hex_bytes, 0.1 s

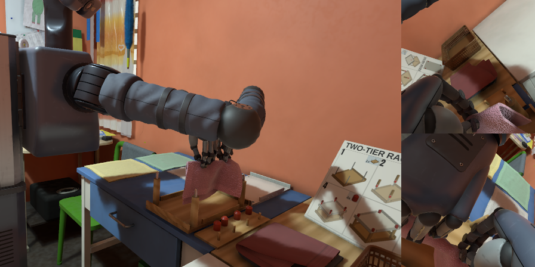R 98 246 931, 11 99 -10, -70 15 70, 0, tips 16 45 123, 22 57 127, 4 57 124, -12 50 122, -28 52 109. L 22 246 854, 10 99 -10, -70 14 70, 0, tips 18 -40 123, 21 -55 126, 8 -53 127, -13 -49 122, -28 -49 109. Base. Camera 432, 1 18 98, 100 -7 0

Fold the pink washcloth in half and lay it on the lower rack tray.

7FE7E38558217FE802FE98008008008008008008008008008008008008008008008047DF84D82D80E7FFFFF800800800800800800800800800800800800800800800800800800
